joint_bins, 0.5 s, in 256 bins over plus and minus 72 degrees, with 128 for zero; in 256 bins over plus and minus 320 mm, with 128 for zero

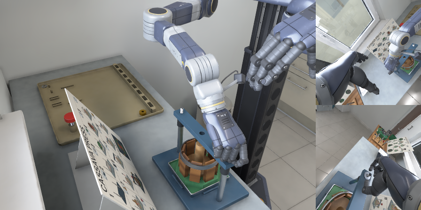R joints -22 90 -92 48 101 -51 -14, 452 296 191, 0 3 -100, 15 99 3, 19, tips 16 23 106, 17 69 108, 6 44 64, -10 43 57, -22 41 52. L joints 71 102 -41 76 103 -104 -12, 446 374 471, 0 0 -100, -88 48 0, 96, tips 15 12 123, 21 -106 124, 4 -106 125, -13 -107 122, -28 -104 102. Torso joints 604. Base. Camera 887 595 725, -48 -65 -59, -80 59 -1

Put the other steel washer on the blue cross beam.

150 137 121 155 124 133 151 55 128 129 128 128 127 128 128 128 130 128 128 130 128 128 129 128 128 128 128 128 128 128 255 128 128 128 128 128 128 128 128 128 128 128 128 128 128 128 128 128 128 128
